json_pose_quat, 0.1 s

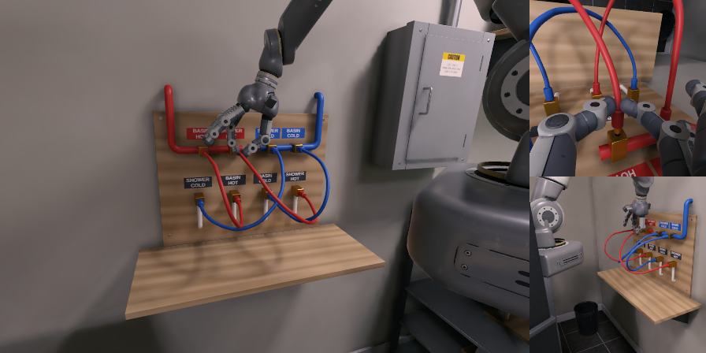R 631 -58 326, 21 27 -94, 49 80 34, 4, tips 0 -14 176, 30 94 177, 0 13 178, -30 94 176. Camera 110 442 435, 63 -73 -25, -75 -66 3
{"arm": {"position": [0.631, -0.058, 0.326], "rotation": [0.065, 0.270, 0.947, 0.162], "gripper": 0.004, "thumb": [0.000, -0.014, 0.176], "index": [0.030, 0.094, 0.177], "middle": [0.000, 0.013, 0.178], "ring": [-0.030, 0.094, 0.176]}}

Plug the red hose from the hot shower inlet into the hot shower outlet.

{"arm": {"position": [0.636, -0.061, 0.325], "rotation": [0.066, 0.270, 0.947, 0.162], "gripper": 0.000, "thumb": [0.000, 0.002, 0.169], "index": [0.030, 0.094, 0.176], "middle": [0.000, -0.010, 0.167]}}
